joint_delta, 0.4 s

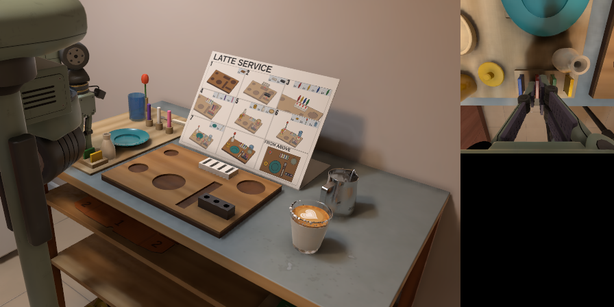R joints -113 99 75 133 74 94 -22, 465 236 50, 0 0 -100, 0 -100 0, 6. Torso joints 576. Base. Camera -167 -689 546, 74 51 -43, 59 -81 6

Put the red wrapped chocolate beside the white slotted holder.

R541558409464399532463501
